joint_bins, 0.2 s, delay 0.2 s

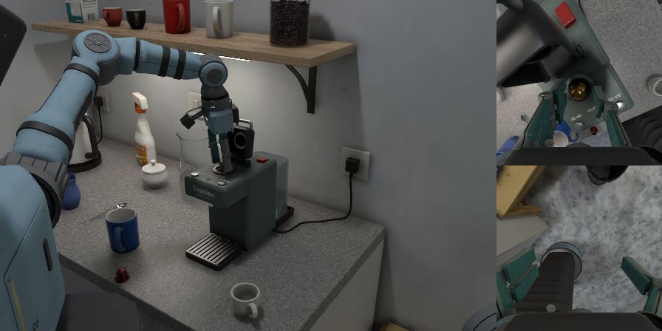R joints 69 0 46 0 -115 0, 552 -212 149, 0 0 -100, 0 -100 0, 120. L joints -21 124 80 119 -68 5, 378 546 253, 11 15 -98, 20 -97 -12, 41. Torso joints 422. Camera 274 -481 698, 14 90 -41, 99 -16 -1

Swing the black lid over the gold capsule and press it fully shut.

128 128 129 128 128 128 255 132 130 125 131 123 125 86 128
